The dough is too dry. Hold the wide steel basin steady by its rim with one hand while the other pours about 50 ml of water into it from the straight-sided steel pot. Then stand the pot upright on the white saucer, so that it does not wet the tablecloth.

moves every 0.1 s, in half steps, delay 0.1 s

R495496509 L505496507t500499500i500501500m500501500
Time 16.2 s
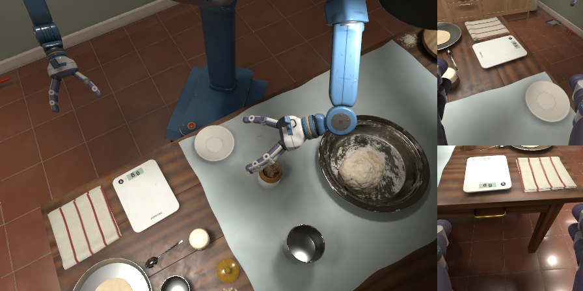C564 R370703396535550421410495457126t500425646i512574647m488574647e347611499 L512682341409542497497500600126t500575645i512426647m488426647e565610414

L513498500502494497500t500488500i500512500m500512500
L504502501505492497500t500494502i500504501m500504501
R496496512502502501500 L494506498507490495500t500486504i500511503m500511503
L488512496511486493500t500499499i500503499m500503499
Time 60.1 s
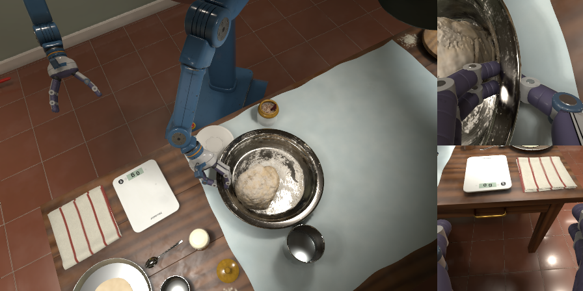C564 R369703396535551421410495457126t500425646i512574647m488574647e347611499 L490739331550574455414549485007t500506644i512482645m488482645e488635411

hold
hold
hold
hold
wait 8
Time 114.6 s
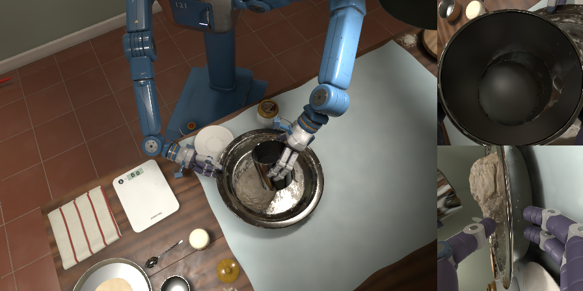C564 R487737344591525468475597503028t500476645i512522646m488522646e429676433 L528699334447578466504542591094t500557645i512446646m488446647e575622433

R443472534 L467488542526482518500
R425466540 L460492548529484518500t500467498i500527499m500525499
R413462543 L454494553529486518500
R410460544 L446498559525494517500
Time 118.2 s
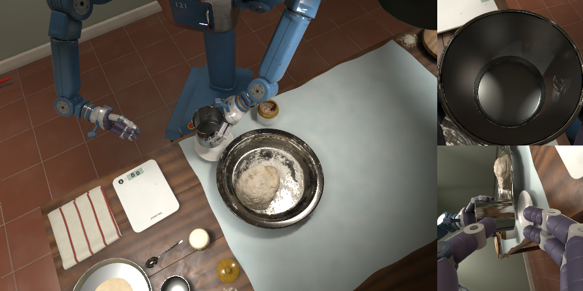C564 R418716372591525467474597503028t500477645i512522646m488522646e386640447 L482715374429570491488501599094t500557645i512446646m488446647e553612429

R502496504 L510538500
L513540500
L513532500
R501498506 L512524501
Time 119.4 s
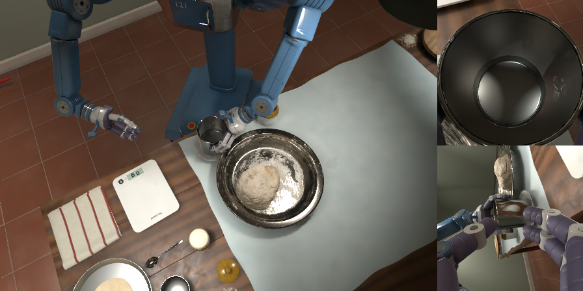C564 R418716372591525467475597503028t500477645i512522646m488522646e386640447 L484730373429570491489501599094t500557645i512446646m488445647e552621420

hold
hold
hold
hold
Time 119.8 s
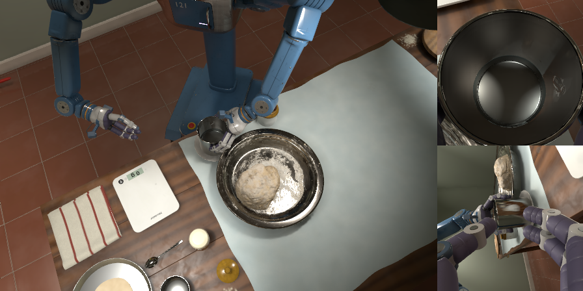C564 R418716372591525467475597503028t500477645i512522646m488522646e386640447 L484730373429570491489501599094t500557645i512446646m488445647e552621420

hold
Lt500477500i500519500m500518500
Lt500493501i500506501m500505501
Lt500501500i500499500m500499500
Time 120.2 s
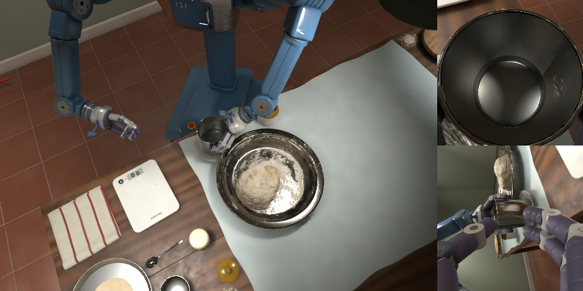C564 R418716372591525467475597503028t500477645i512522646m488522646e386640447 L484730373429570491489501599094t500557645i512446646m488445647e552621420

Lt500503500i500497500m500497500
L503500502t500506500i500495500m500495500
L503500502t500514500i500487501m500487501
Lt500510501i500486500m500486500
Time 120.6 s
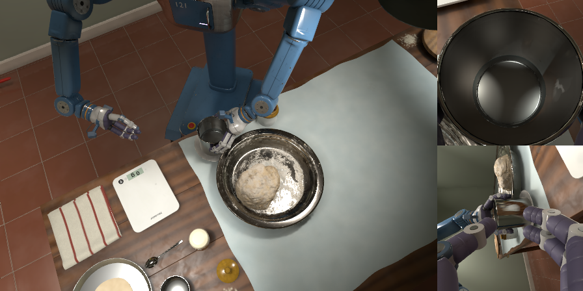C564 R418716372591525467474597503028t500477645i512522646m488522646e386640447 L484730373429570491489501599101t500561645i512443647m488442647e552621420

Lt500507500m500491499
hold
hold
hold
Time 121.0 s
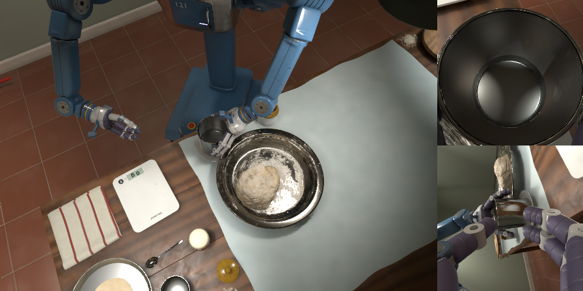C564 R418716372591525467474597503028t500477645i512522646m488522646e386640447 L484730373429570492489501599126t500572646i512429647m488429647e552621420

hold
hold
hold
hold
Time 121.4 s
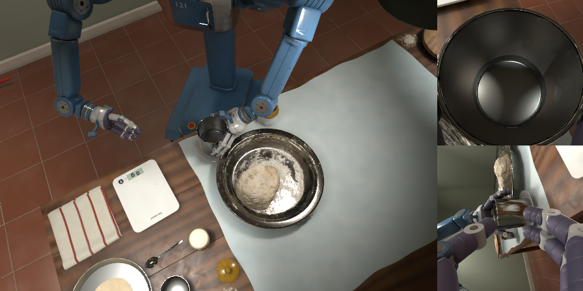C564 R418716372591525467475597503028t500477645i512522646m488522646e386640447 L484730373429570492489501599126t500572645i512429647m488429646e552621420

hold
L503496502
hold
L505496504
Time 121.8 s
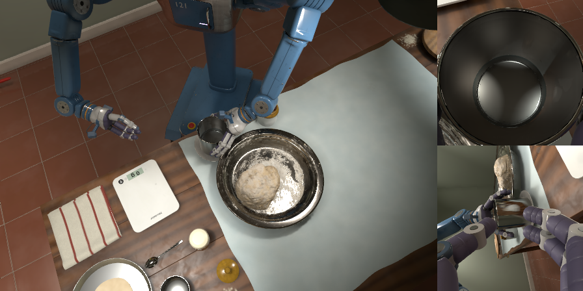C564 R418716372591525467475597503028t500477645i512522646m488522646e386640447 L484730373429570491489501599126t500572645i512429647m488429646e552621420

hold
hold
hold
hold
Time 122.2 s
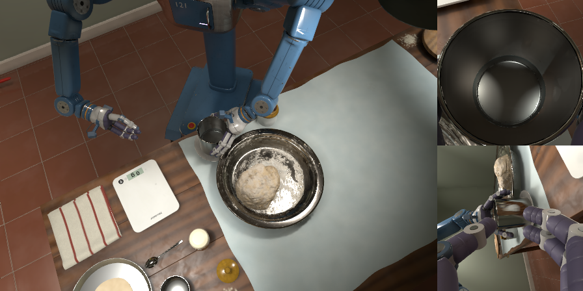C564 R418716372591525467474597503028t500477645i512522646m488522646e386640447 L484730373429570492489501599126t500572645i512429647m488429646e552621420

hold
L506498502
hold
hold
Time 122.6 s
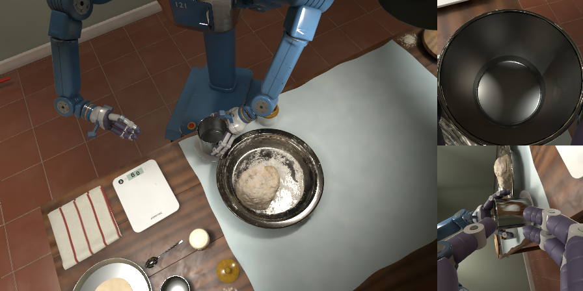C564 R418716372591525467475597503028t500477645i512522646m488522646e386640447 L484730373429570492489501599126t500572645i512429647m488429646e552621420

hold
hold
R500494503 L503494502
R500482503e502524484 L503482502e466498478
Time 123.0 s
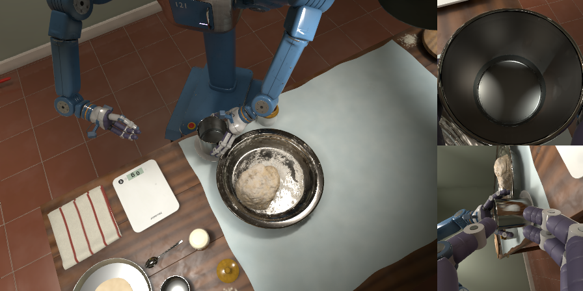C564 R418716372591525467475597503028t500477645i512522646m488522646e386640447 L484730373429570491489501599126t500572645i512429647m488429646e553621420

R501468506e502508484 L505468504e466482478
R501454506e502494484 L505454504e466470478
R501444506e504488485 L505446504e468464483
R500446503e504490485 L505446504e466464481
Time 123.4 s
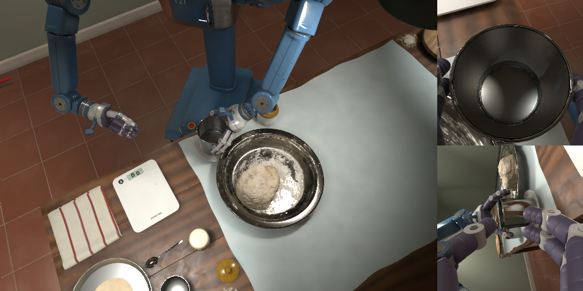C564 R418710372591525467475597503028t500477645i512522646m488522646e386635447 L484724373429570491489501599126t500572645i512429647m488429646e553615421

R500452503e502494484 L505452504e466468478
R500456503e504496482 L505456504e464470477
R501458506e504498482 L504458501e463472476
R501454506e504496482 L506454502e464470477
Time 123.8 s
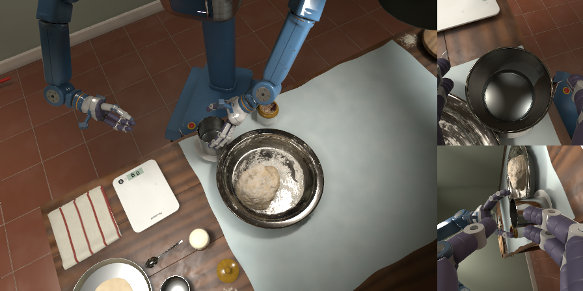C564 R418700372591525467474597503028t500477645i512522646m488522646e386625447 L484714373429570491489501599126t500572645i512429647m488429646e553606421

R501454506e504498482 L505456504e463470476
R500458503e502500481 L505458504e461472475
R500458503e503500480 L505458504e461472475
R500464503e503504480 L506462502e461474472
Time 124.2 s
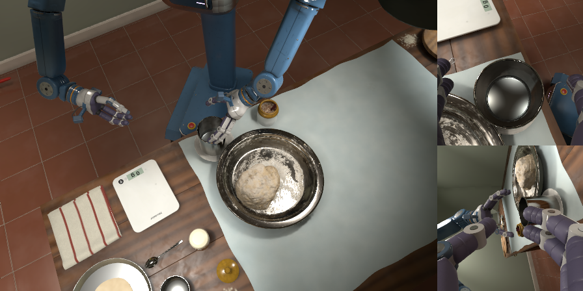C564 R418691372591525467474597503028t500477645i512522646m488522646e386616447 L484705373429570491489501599126t500572645i512429647m488429646e553597421

R501474506e502514478 L506474502e458484469
hold
hold
L503498502
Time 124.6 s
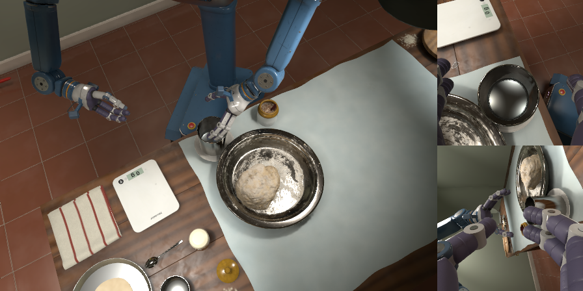C564 R418686372591525467474597503028t500477645i512522646m488522646e386610447 L484699373429570492489501599126t500572645i512429647m488429646e553591420

R500496503
hold
hold
hold
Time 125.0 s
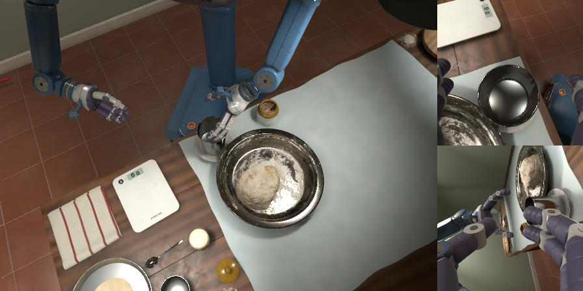C564 R418686372591525467475597503028t500477645i512522646m488522646e386610447 L484699373429570492489501599126t500572645i512429647m488429646e553591421

hold
hold
hold
hold
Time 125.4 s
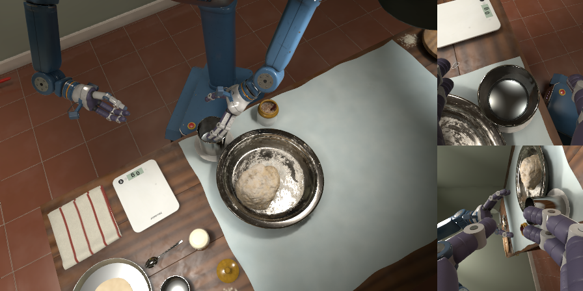C564 R418686372591525467475597503028t500477645i512522646m488522646e386610447 L484699373429570492489501599126t500572645i512429647m488429646e553591421

hold
hold
hold
hold
